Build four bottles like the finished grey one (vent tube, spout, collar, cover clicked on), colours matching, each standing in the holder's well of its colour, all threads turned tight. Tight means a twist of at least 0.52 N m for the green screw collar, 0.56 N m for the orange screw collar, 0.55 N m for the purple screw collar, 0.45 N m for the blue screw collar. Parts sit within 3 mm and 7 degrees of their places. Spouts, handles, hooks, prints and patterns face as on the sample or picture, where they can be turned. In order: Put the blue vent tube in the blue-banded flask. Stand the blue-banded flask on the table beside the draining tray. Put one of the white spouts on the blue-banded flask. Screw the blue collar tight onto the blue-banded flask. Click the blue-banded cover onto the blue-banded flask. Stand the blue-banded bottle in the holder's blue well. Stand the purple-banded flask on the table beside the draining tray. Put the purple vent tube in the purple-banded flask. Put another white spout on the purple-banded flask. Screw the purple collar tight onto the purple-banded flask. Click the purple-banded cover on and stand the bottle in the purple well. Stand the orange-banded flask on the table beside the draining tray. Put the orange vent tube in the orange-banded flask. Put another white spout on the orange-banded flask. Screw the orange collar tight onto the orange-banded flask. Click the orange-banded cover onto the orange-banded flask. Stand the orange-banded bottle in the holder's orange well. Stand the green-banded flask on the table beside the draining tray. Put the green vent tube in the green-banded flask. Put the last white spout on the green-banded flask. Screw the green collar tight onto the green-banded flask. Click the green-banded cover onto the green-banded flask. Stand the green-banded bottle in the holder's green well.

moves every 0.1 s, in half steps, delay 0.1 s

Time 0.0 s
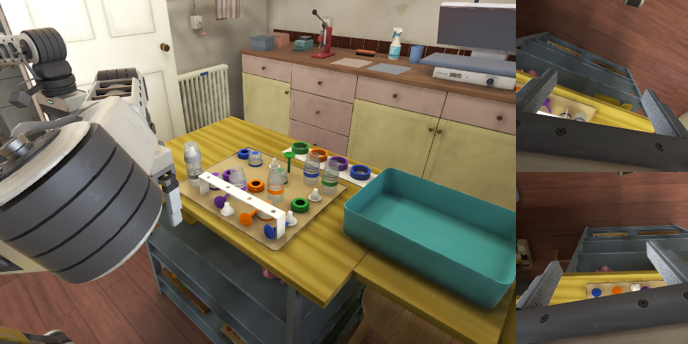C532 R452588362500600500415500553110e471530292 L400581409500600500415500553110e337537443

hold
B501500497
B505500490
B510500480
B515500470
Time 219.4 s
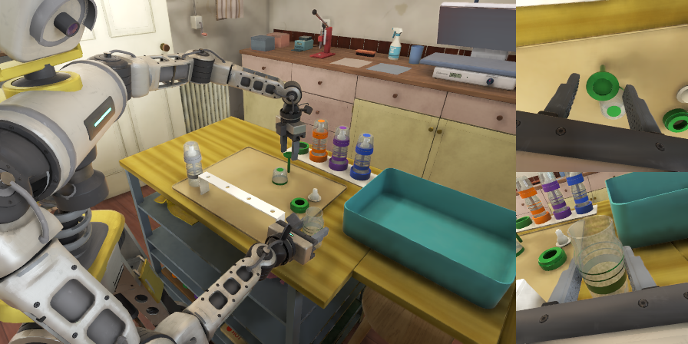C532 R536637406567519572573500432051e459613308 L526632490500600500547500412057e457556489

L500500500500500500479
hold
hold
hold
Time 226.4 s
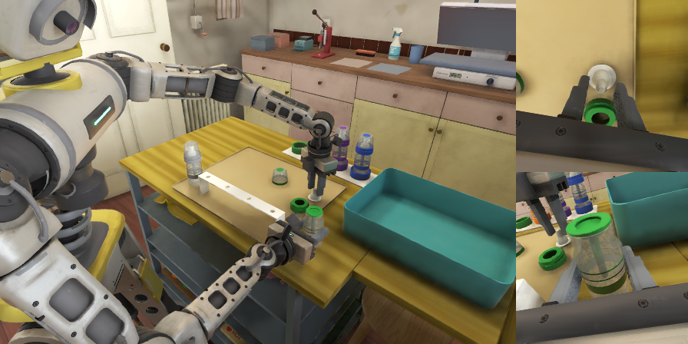C532 R536637406567519572573500432051e458613309 L543641450500600500547500412033e477563468

hold
L500500500499500498477
hold
hold
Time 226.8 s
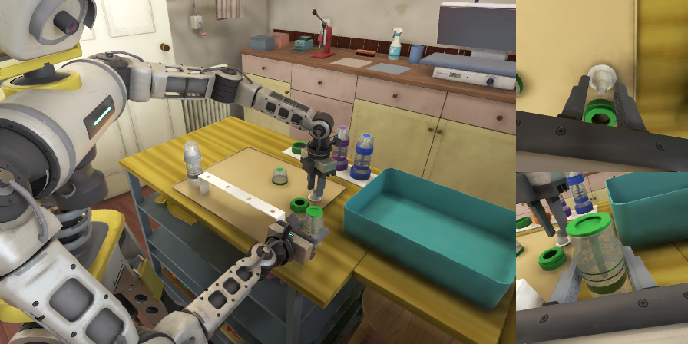C532 R536637406567519572573500432051e458613309 L543642450500600500547500412028e477563468

hold
hold
L501500502501500502496
L501500502501500502504
hold
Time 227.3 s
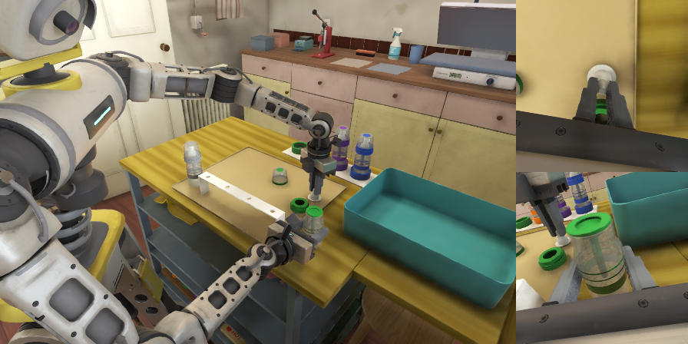C532 R536637406567519572573500432051e458613309 L543642450500600500547500412013e477563468

hold
L502490499
L501476497
L497458488500496500500
L494448473500494500500e498466513
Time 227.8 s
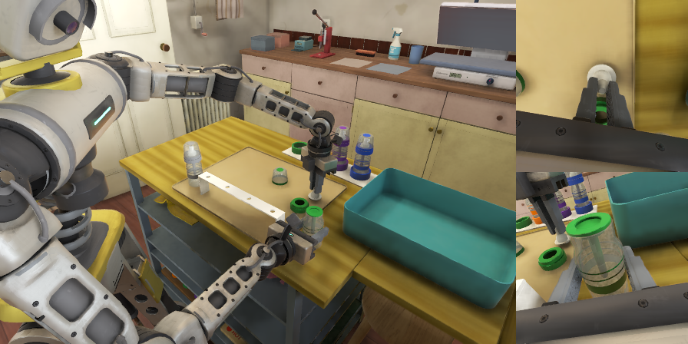C532 R536637406567519572573500432051e458613309 L543640450500600500547500412013e477562469

L491444452500488500500
L486442432500484500500
L484444419500480500500
L483446418498478501500
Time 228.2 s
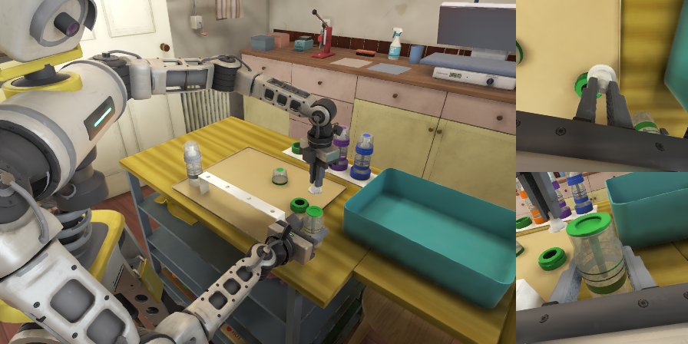C532 R536637406567519572573500432051e458613308 L541629442500600500553500415013e477556470

L483448415498478501500
L483450415500478500500
L482454413501478502500
L483460415499478503500
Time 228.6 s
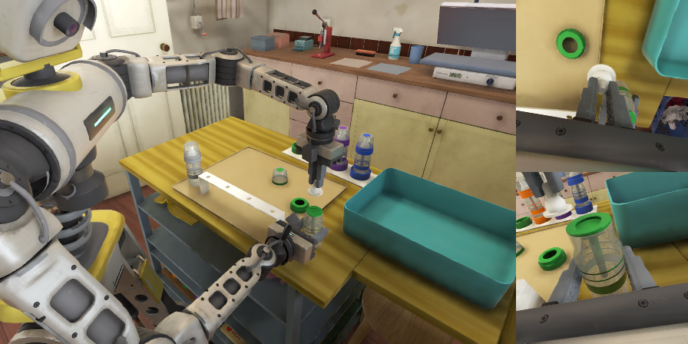C532 R536637406567519572573500432051e458613308 L537618424501600500565499424013e481551466

L485474421498482501500
L487492434500486500500
L491508457500492500500
L495518480500496500500
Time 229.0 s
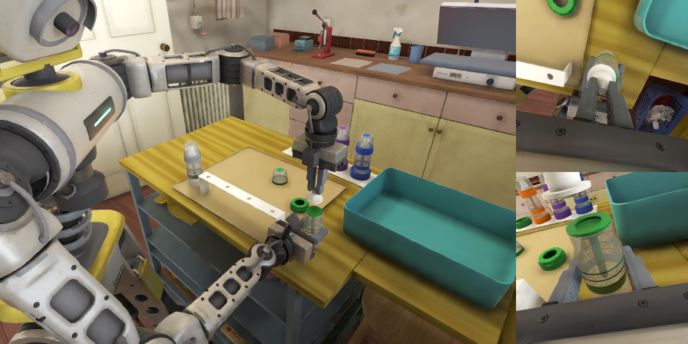C532 R536637406567519572573500432051e458613308 L534610405500600500576500435013e485549458

L499516494
hold
hold
hold
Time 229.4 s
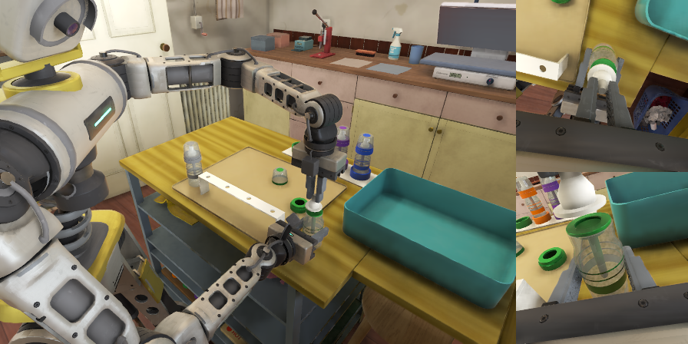C532 R536637406567519572573500432051e458613308 L533613402500600500577500437013e486550456

L504508502497500499500
L504516502
L502518503497500499500
L501514502500500500515
L500508500500500500500
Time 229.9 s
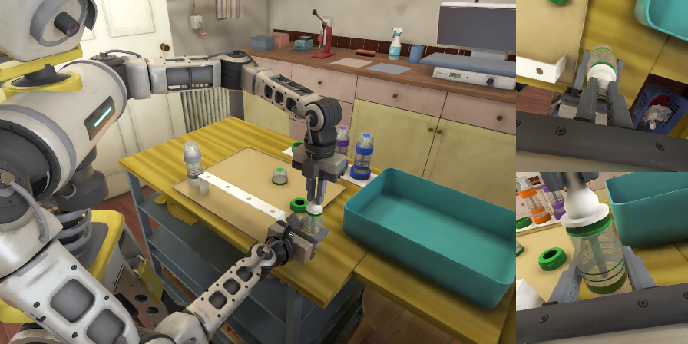C532 R536637406567519572573500432051e458613308 L534615403501600498577499437013e486551457

hold
hold
hold
hold
L501480502500498500500
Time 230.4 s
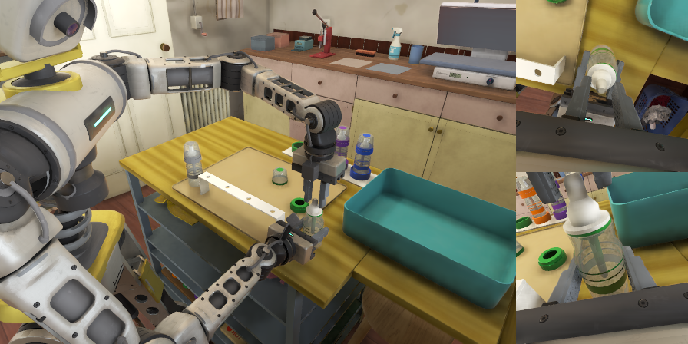C532 R536637406567519572573500432051e458613308 L533617403501600498577499437028e486552457

L502462503500496500505
L498462517500490500500
L495478535500484500509
L495512556500474500500
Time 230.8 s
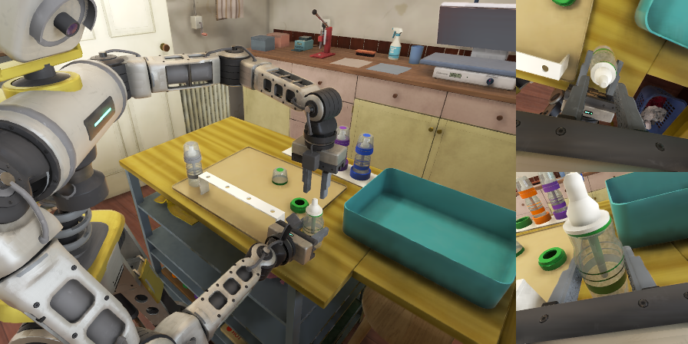C532 R536637406567519572573500432051e458613308 L533610405501600499581498441042e485549459

L495546567501466502509
L493564571501462502500
L493564568500462500510e476522535
L493566568500462500500e473520534
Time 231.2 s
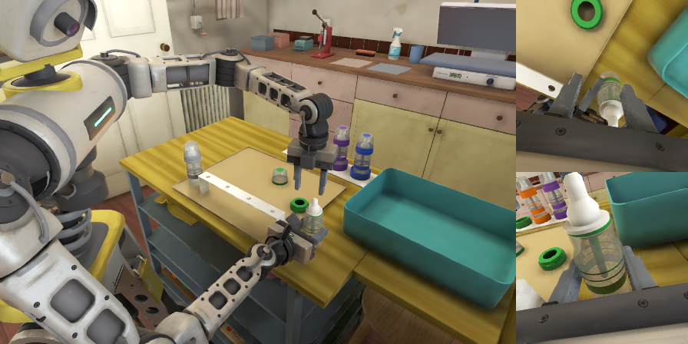C532 R536637406567519572573500432051e458613308 L532619419501600499593499463061e480552467

L493566568501462502507
L492562567501464502500
L494556561502470499500
L495544547502480499500
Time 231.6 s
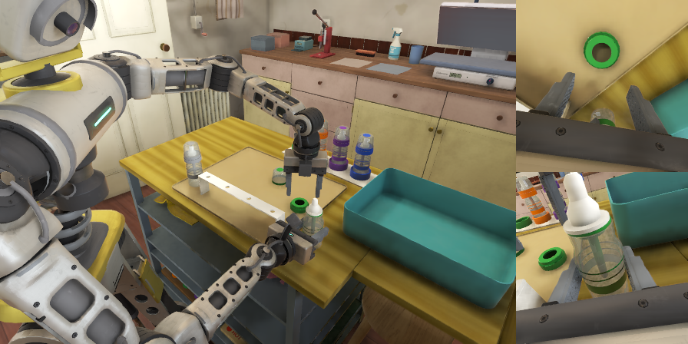C532 R536637406567519572573500432051e458613308 L530633434500600499599500489068e475557473

L497530532500488500500
L499514514
hold
hold
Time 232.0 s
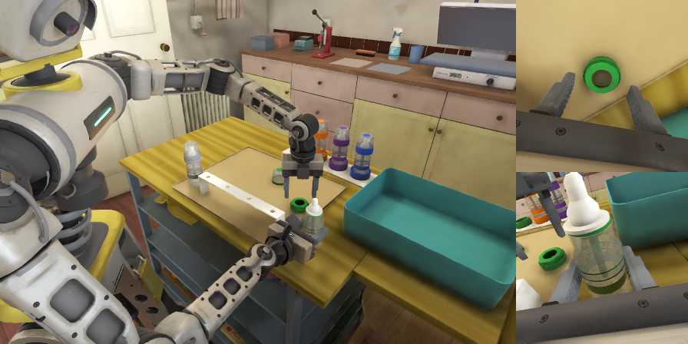C532 R536637406567519572573500432051e458613308 L530638439500600500600500497068e472560476

L500512500
L500526500
L500536500
L502536499
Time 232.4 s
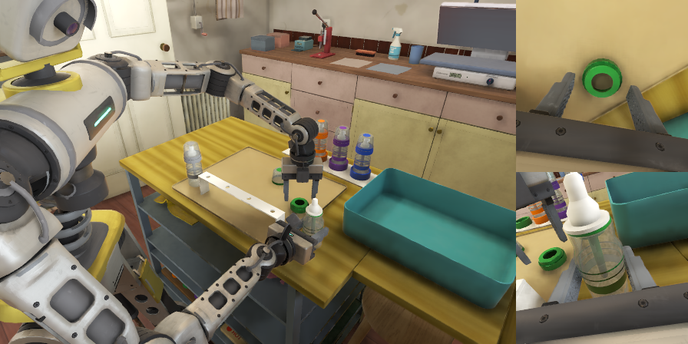C532 R536637406567519572573500432051e458613308 L530642439500600500600500497068e472561475

L501530497
L500520500
L500510500
hold
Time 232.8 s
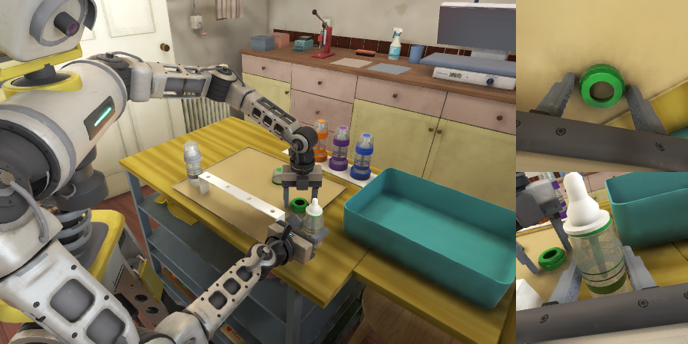C532 R536637406567519572573500432051e458613308 L530648439500600500600500497068e473564474

hold
L500500500501500502477
hold
hold
hold
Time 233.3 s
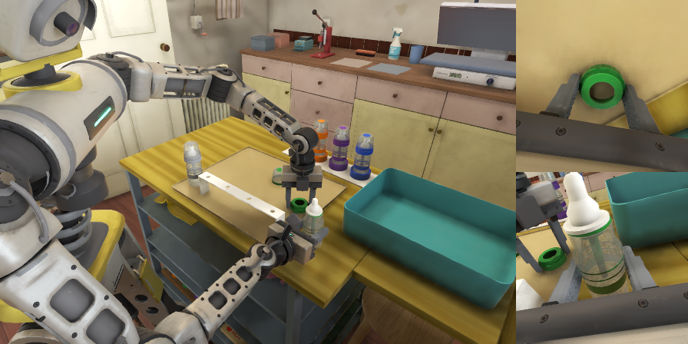C532 R536637406567519572573500432051e458613308 L530648439500600500600500497054e473564473

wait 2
L500486500
L501468497
L504446486500498500500
L505428472500496500500
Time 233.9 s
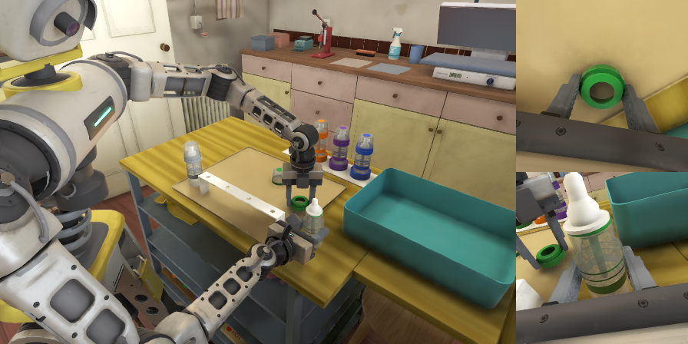C532 R536637406567519572573500432051e458613308 L530645439500600500600500497054e473563474

L504414454500494500500
L504410442500492500500
L505410437500490500500e523458480
L506412434500488500500e529458470
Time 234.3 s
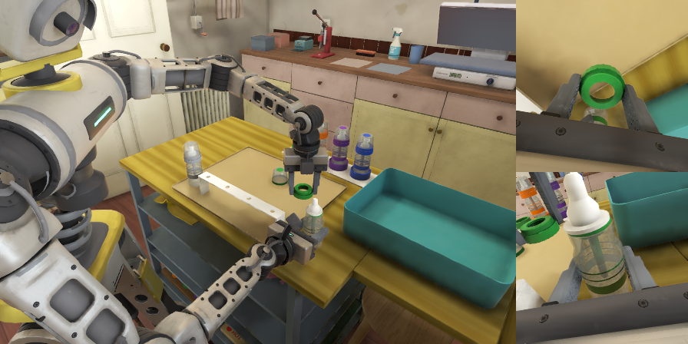C532 R536637406567519572573500432051e458613308 L531630432500600500600500500054e475556473

L507414432501488502500e528460465
L507418432500490500500
L507432432500490500500
L507450432498492501500
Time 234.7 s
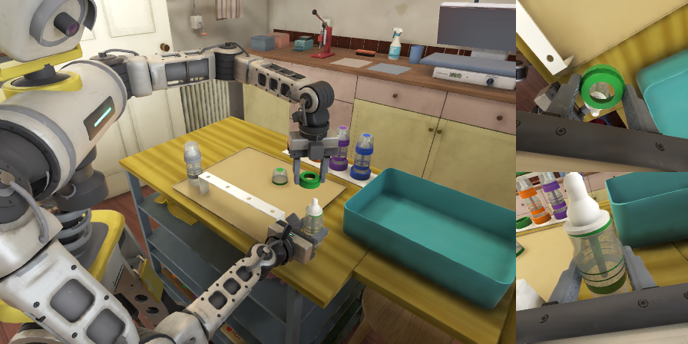C532 R536637406567519572573500432051e458613308 L532609416500600501600500509054e481547466

L507494443498494501500
L506538458500494500500
L501570478500494500500
L500576493
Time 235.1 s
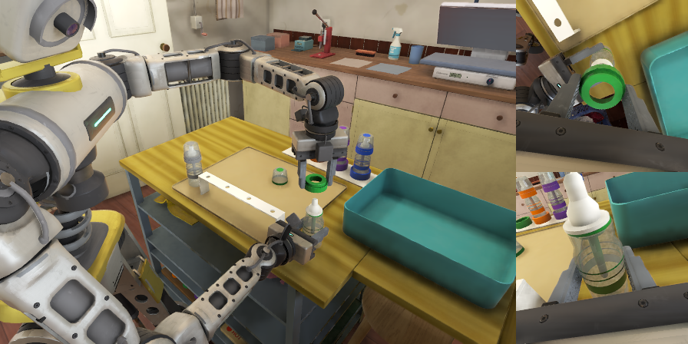C532 R536637406567519572573500432051e458613308 L533606403500600500599500515054e486546457

L500562500
L500542500
L502520499
hold
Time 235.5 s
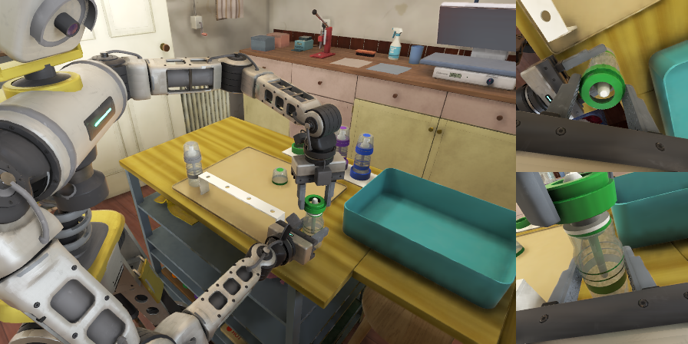C532 R536637406567519572573500432051e458613308 L533619402500600500599500516054e486553456

L500500500
hold
hold
L502502503
L503506505
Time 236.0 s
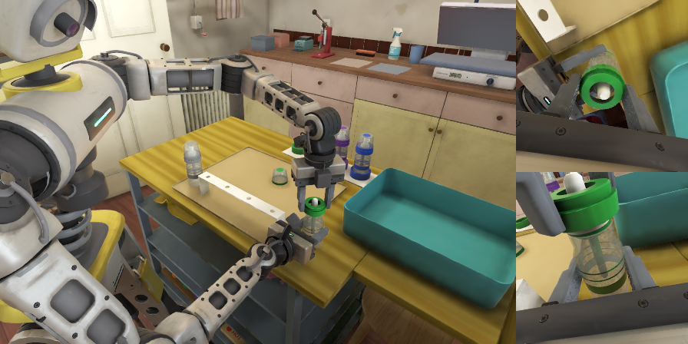C532 R536637406567519572573500432051e458613308 L533620402500600500599500516054e486553456

L500510504
L501512502
L501510497
hold
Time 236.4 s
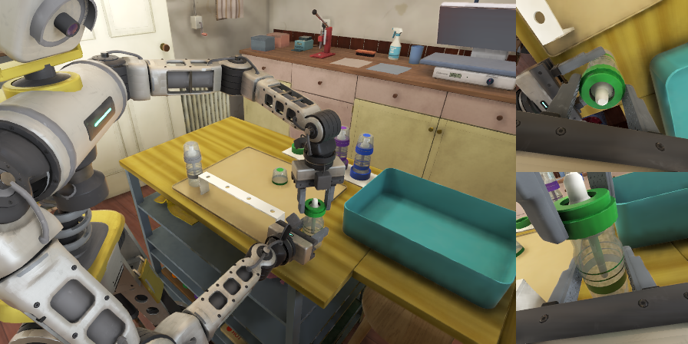C532 R536637406567519572573500432051e458613308 L534622403500600500599500516054e486554456

L501508497
L500514500
hold
hold
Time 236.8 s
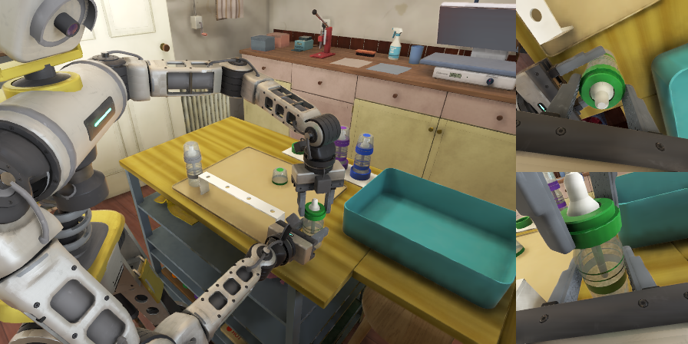C532 R536637406567519572573500432051e458613308 L534624402500600500599500516054e486555455

L500504500500526500500
L500504500500554500500
L500504500500580500500
L500504500500598500500
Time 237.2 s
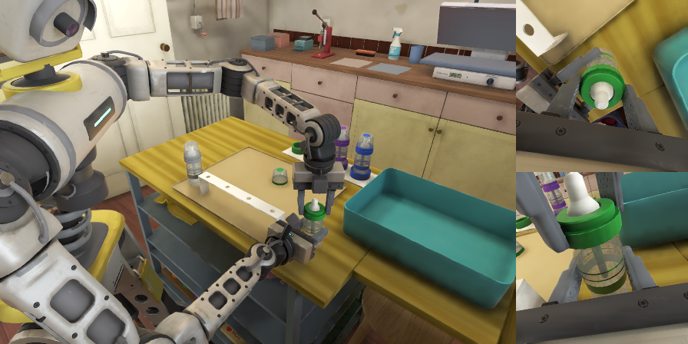C532 R536637406567519572573500432051e458613308 L534624402500600500600500498054e486555455

L500504500500606500500
L500504500500608500500
L498504501500608500500
L498504501500608500500
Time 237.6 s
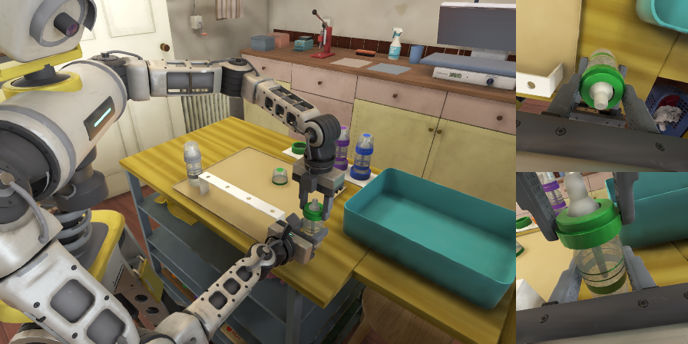C532 R536637406567519572573500431051e459613308 L534624402500600500572500431054e486555455

L500504500500608500500e502490499
L500504500499608503500
L500504500499608503500
L498504501500608500500
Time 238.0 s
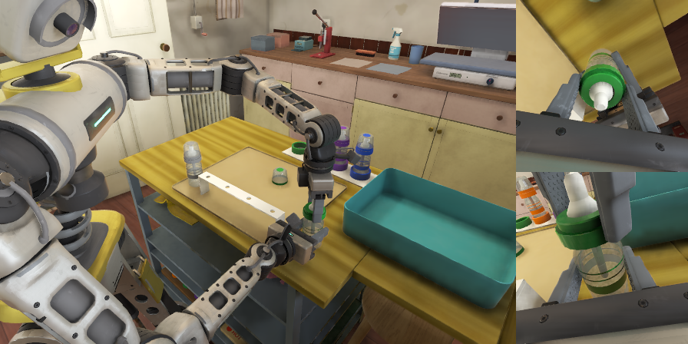C532 R536637406567519572573500431051e459613308 L534624402500600500493500400054e486554455

L498504501498608501500
L498504501499608503500
L498504501501608502500
L498504501501608502500
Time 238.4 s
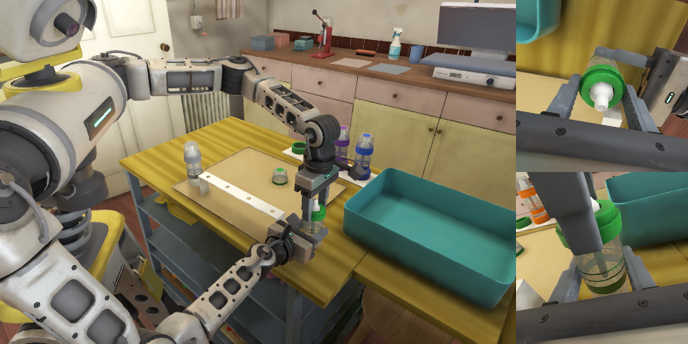C532 R536637406567519572573500431051e459613308 L534624402501600500424501435054e486554455

L498504501499608503500
L498504501499608503500
L498504501501608502500
L498504501501608502500
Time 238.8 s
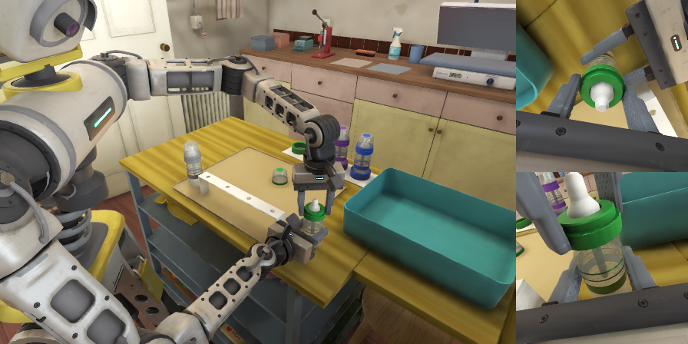C532 R536637406567519572573500431051e459613308 L534624402501600500400501508054e486554455

L498504501501608502500
L498504501501608502500
L498504501501608502500
L498504501501606502500
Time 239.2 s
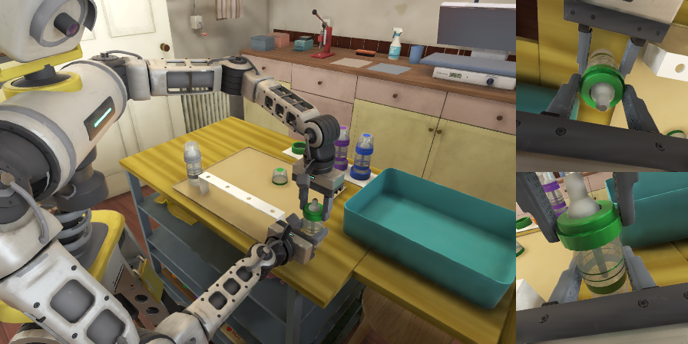C532 R536637406567519572573500432051e458613308 L534624402501600500435501576054e486554455

L498504501501606502500e502492496
L498504501501608502500
L498504501501608502500
L498504501501604502500
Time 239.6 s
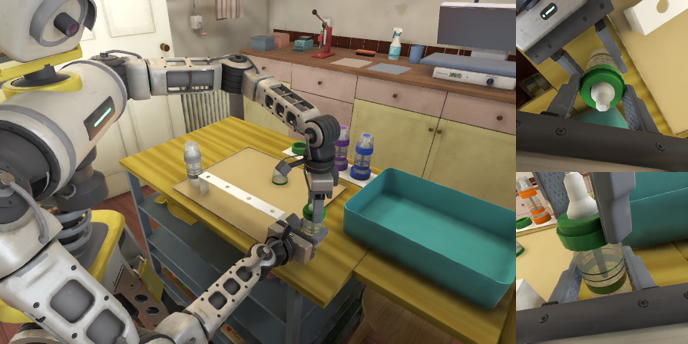C532 R536637406567519572573500432051e458613308 L534624402501600499498501600054e486553455

L498504501501590502500
L498504501501570502500
L498504501500540500500
hold
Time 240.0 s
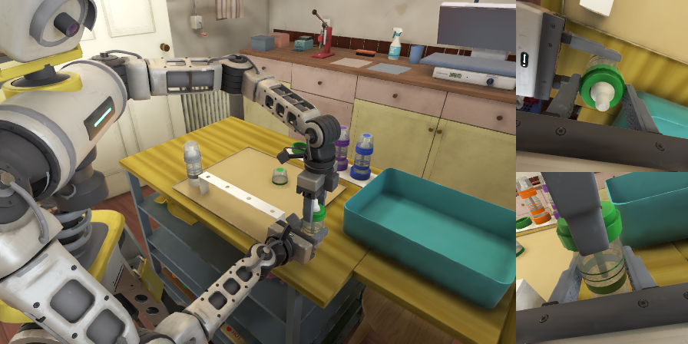C532 R536637406567519572573500432051e458613308 L534624402500600500562500579054e486553455

hold
hold
L500500500500500500500
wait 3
L500502500500498500510
L500504500501490502500
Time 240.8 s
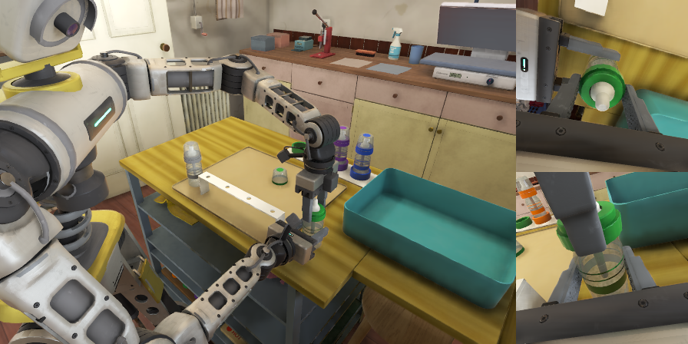C532 R536637406567518572573500432051e458613308 L534624402501600499564500577054e486553455

L500502500503468501500
L501500502502444499500
L501500502500418500500
L500500500500400500500
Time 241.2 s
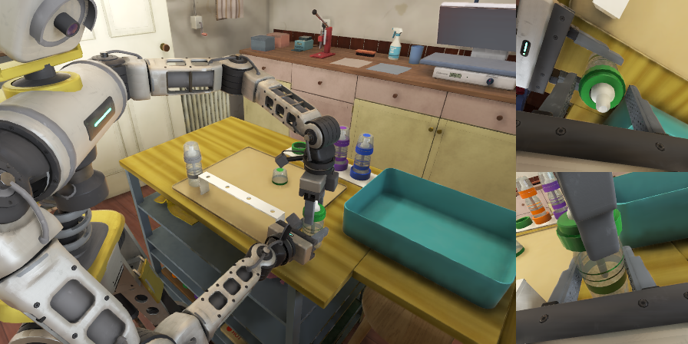C532 R536637406567519572573500432051e458613308 L533625403500600500538499592064e487553455

L500500500500392500500
L500500500500390500500
L501502502500388500500
L500502500500388500500
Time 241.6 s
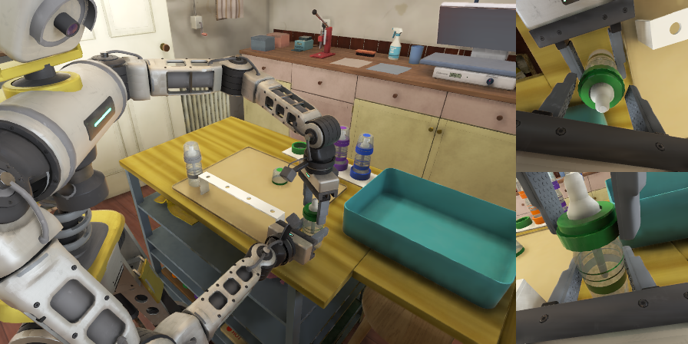C532 R536637406567519572573500432051e458613308 L533625403500600500470500595064e486554455

L500500500500390500500
L500500500500390500500
L500500500502390499500e500494500
L500500500502390499500
